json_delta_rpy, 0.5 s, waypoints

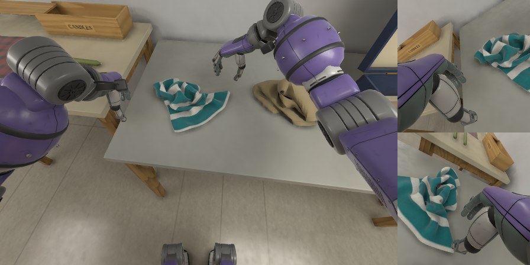R 645 -102 122, 0 0 -100, 46 89 0, 52, tips 15 16 124, 21 82 126, 4 84 125, -12 85 122. L 469 207 155, 0 0 -100, -99 -13 0, 61, tips 15 -9 124, 21 -86 126, 4 -85 125, -12 -85 121. Base. Head 0 58. Camera 166 0 503, 53 0 -85, 0 -100 0

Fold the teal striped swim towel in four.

{"right": {"position": {"x": 3.5, "y": 2.6, "z": -30.0}, "rotation": {"roll": 0.0, "pitch": 0.0, "yaw": 1.9}, "grip": 0.55, "thumb": {"thumb_x": 0.0, "thumb_y": -3.5, "thumb_z": 0.3}, "index": {"index_x": 0.0, "index_y": -1.7, "index_z": 0.0}, "middle": {"middle_x": 0.0, "middle_y": -3.7, "middle_z": 0.0}, "ring": {"ring_x": 0.0, "ring_y": -3.7, "ring_z": 0.0}}, "left": {"position": {"x": 22.1, "y": -83.9, "z": -49.3}, "rotation": {"roll": 0.1, "pitch": 0.3, "yaw": 5.5}, "grip": 0.52, "thumb": {"thumb_x": 0.2, "thumb_y": -9.0, "thumb_z": -0.1}, "index": {"index_x": 0.0, "index_y": 4.3, "index_z": 0.0}, "middle": {"middle_x": 0.0, "middle_y": 4.7, "middle_z": -0.2}, "ring": {"ring_x": 0.0, "ring_y": 4.3, "ring_z": 0.0}}}
